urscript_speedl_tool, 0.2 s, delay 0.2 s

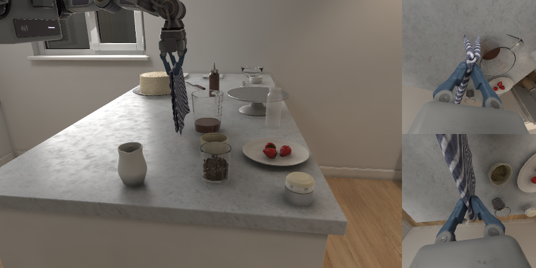R -88 135 888, 0 100 0, 100 0 0, 3. L -89 134 1075, 0 100 0, 100 0 1, 2. Base. Camera 387, 0 36 93, 100 1 0

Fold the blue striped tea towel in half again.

speedl(in_tool([0.000, 0.000, 0.000, 0.00, 0.00, 0.00]), a=5) # right
rq_move(236) # right
speedl(in_tool([0.000, 0.000, 0.000, 0.00, 0.00, 0.00]), a=5) # left
rq_move(255) # left
set_base([0.000, 0.000, 0.00])
